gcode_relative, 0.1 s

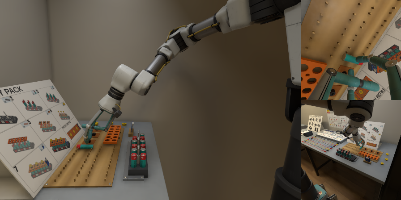R 587 -324 45, 45 0 -89, 89 1 45, 49, tips 0 53 154, 17 10 199, -17 10 199. Base. Camera 405 304 351, -8 -98 -21, -100 7 5

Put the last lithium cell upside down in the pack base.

G91 G1 X-0.4 Y0.6 Z-6.5 A0.0 B0.0 C0.0 S48.8
